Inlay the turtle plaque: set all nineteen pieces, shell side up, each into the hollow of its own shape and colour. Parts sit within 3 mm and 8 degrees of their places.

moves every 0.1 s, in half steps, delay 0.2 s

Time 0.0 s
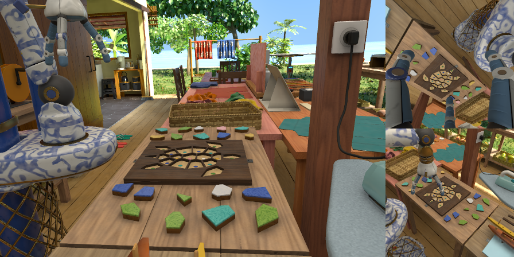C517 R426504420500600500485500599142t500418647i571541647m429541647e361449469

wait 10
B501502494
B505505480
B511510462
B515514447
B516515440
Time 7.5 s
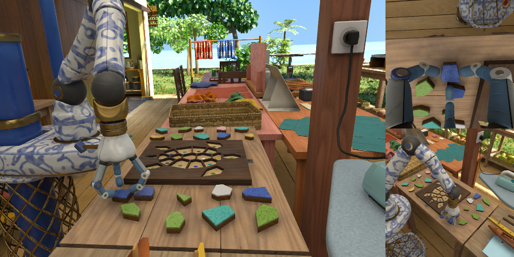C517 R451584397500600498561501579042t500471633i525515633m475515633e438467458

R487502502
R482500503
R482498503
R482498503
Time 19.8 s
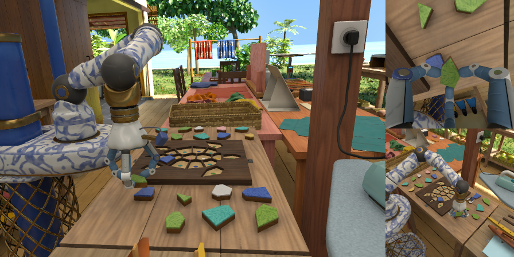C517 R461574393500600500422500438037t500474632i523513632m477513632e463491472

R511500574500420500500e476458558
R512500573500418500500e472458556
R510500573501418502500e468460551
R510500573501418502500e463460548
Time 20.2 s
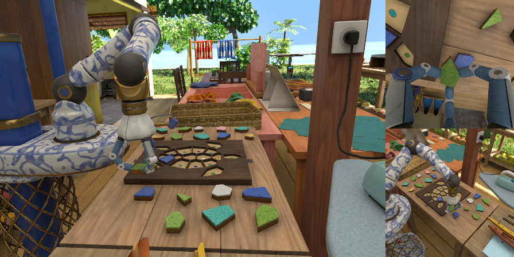C517 R462574407500600500464500407037t500474632i523513632m477513632e458482485

R510500573501420502500e458460544
R511500574501418502500e454460542
R511500574501420502500e452462536
R510498573502420499500e451462532
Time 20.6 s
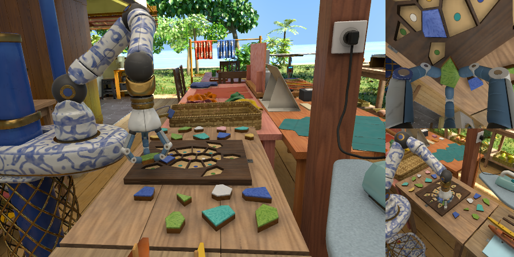C517 R464574424499600500530500405037t500474632i523513632m477513632e450473495

R510498573502420499500e449464526
R511500574501420502500
R511500574501418502500
R511500574502418499500i495497498m504497497
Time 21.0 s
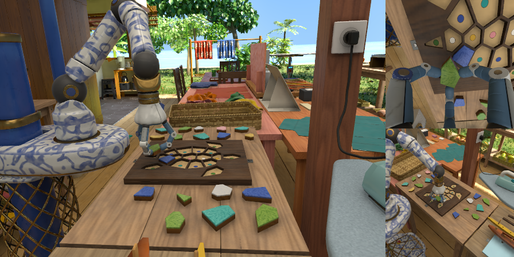C517 R466574440500600499579500438037t500474632i523513632m477513632e440465502

R510500573502420499500e453474508
R510502573501420502500
R511506572501422502500
R510510560502434499500
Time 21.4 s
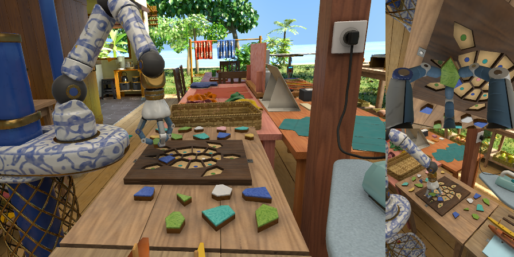C517 R468574456500600500600500494036t500474632i523513632m477512631e428459505

R507514550502444499500
R504516532500464500500
R502516516500484500500
R500512507
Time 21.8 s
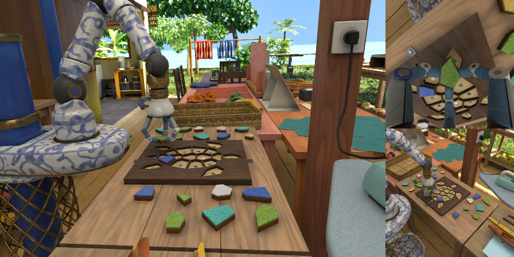C517 R469576469500600500590500543036t500474632i523513632m477512631e423456504

R500508500
R500504500500500500500
hold
hold
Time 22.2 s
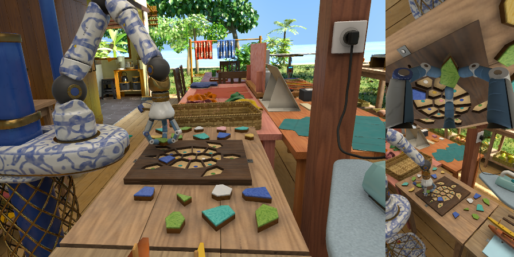C517 R470579471500600500587500550036t500474632i523513632m477512631e424457505

hold
hold
R500508500500498503500
R500518500496496505500
R502520499e524516515
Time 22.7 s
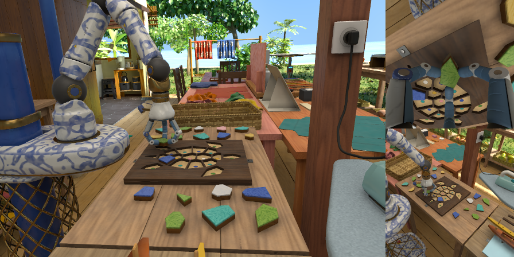C517 R470579472500600500586501550036t500474632i523513632m477512631e425457505

R500518500e518514511
R500514500
R500510500
Rt500504498i496497499m505498499
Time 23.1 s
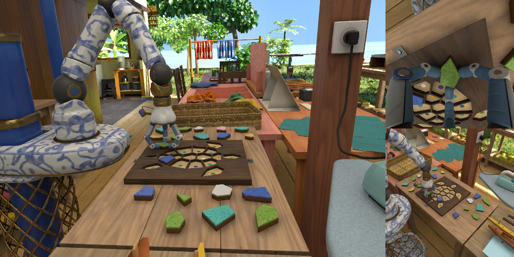C517 R470583471497600498586503552036t500474632i523513632m477512631e429460507

hold
hold
Rt500502499i498499500m502499499
Rt500499500i499500500m500500499
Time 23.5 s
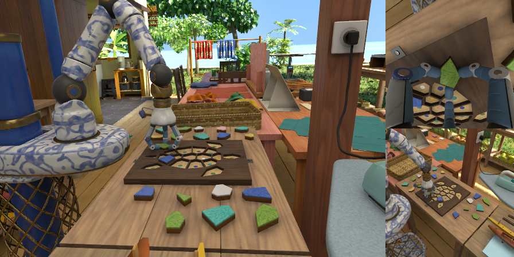C517 R470584471497600498586503552036t500474632i523513632m477512632e430460507

Ri501500500m499500500
Rt500498500i502501500m498501500
Rt500498500
Rt500497500i503502500m497502500
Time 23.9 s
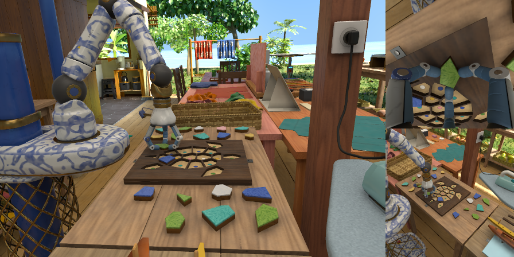C517 R470584471498600498586503552038t500473632i523513631m476512631e430460507

Rt500498500
hold
Ri502501501m498502501
Ri502501501
R500498500
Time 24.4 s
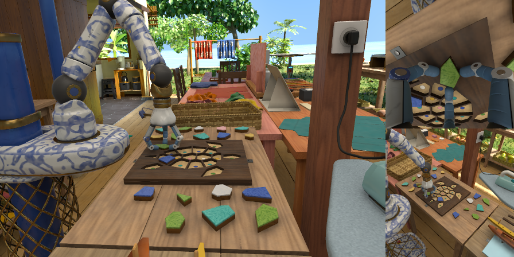C517 R470584471497600498586503552044t500470632i526514631m473514631e430460507

R500494500m498501501
R500486503m499500500
R498476507t500499500i499500500m501500500
R490470527
R484470555502502499500i499500501
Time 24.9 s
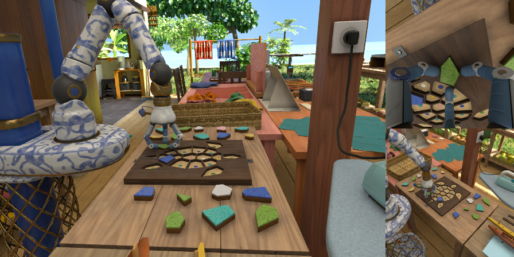C517 R470582472498600498586503551046t500470632i528515632m472515632e428460507

R475478586502504499500m500500501
R467492610502506499500e432484526
R465504614502506499500e443492530
R470512603e458498527
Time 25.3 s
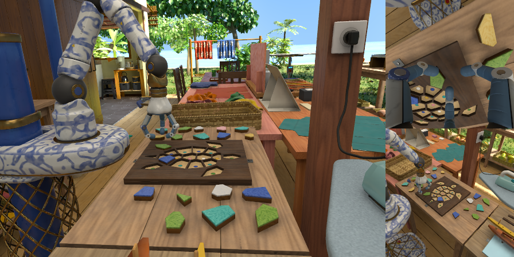C517 R465576485499600498587502550046t500469632i527515633m473515632e417455509

R476516575503502500500e477502522
R485518544503502500500e495504516
R494514519
R499510506
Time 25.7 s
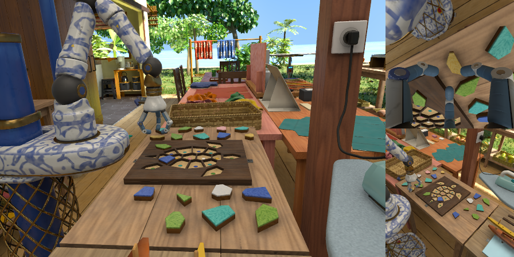C517 R459579503499600499588501548046t500469632i527515633m473515633e407454515

R500506500
hold
hold
hold
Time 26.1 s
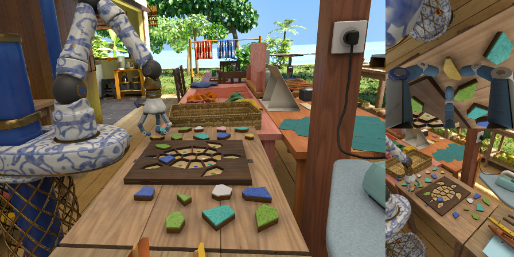C517 R458581506499600500588501547046t500469632i527515633m473515633e409455516

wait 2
R501510502499500498500t500504500i496498500m504498500
R501520502
R500524500t500503500
R499520498t500502500i498499499m502499499
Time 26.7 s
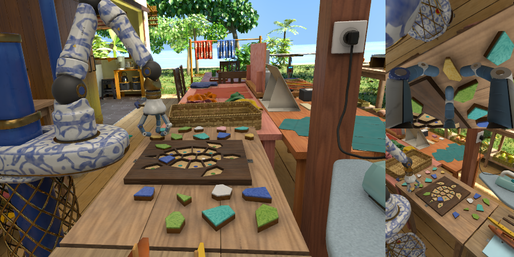C517 R458583506500600499588501547042t500471632i525514633m474514633e409456517

R499512498t500504499i496498498m504498498
Rt500501500i500501500m501500500
R500500500i501501501
Ri502501501
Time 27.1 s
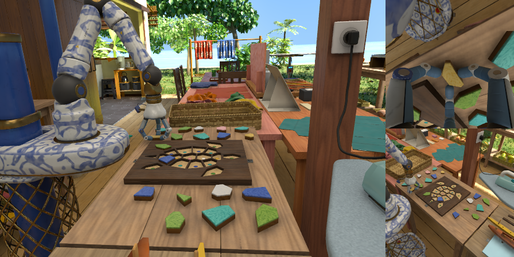C517 R458586506500600499588501547034t500475632i521512632m478512632e413457519

Rt500502500i498498500m502499500
Rt500505500i496497500m504498500
hold
Rt500501500i498499500m501499500
Rt500500499i497499498m502499498
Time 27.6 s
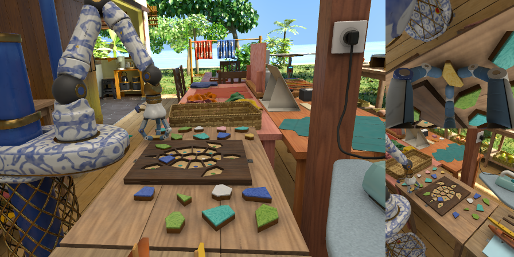C517 R458586506500600499588501547032t500476632i521512632m479512632e413457519

Rt500502498i495497497m505497497
Rt500504498i494497497m506497497
Ri494496497
Ri494497497
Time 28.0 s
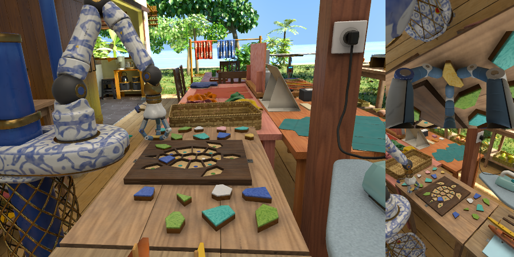C517 R458586506500600499588501547030t500477632i520512632m480511632e413457518

hold
hold
R500490500
R502478499500502500500
